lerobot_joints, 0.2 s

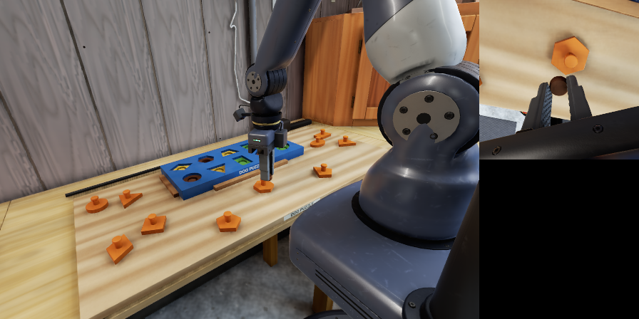R joints -11 30 120 0 30 -19, 350 59 80, 0 0 -100, 51 -86 0, 21. Torso joints 474. Base. Camera -75 392 372, 78 -47 -42, -54 -84 -6
{"j1.pos": -11.3, "j2.pos": 29.8, "j3.pos": 120.5, "j4.pos": 0.1, "j5.pos": 29.6, "j6.pos": -19.5, "grip.pos": 19, "t1.pos": 473.8, "forward.pos": 0.0, "left.pos": 0.0, "turn_left.pos": 0.0}

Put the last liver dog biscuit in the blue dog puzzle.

{"j1.pos": -11.5, "j2.pos": 33.1, "j3.pos": 111.5, "j4.pos": 0.1, "j5.pos": 35.4, "j6.pos": -19.2, "grip.pos": 18, "t1.pos": 473.8, "forward.pos": 0.2, "left.pos": -0.1, "turn_left.pos": 0.0}
